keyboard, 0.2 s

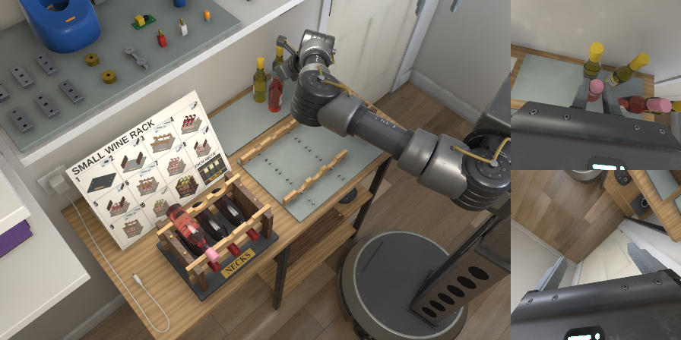R 594 925 1219, 0 100 0, -99 0 -15, 110. L 73 1024 1038, -44 74 50, 75 0 66, 24. Base. Camera 1216, 0 84 54, 100 0 0

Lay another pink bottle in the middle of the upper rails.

L> r2 s1 x24
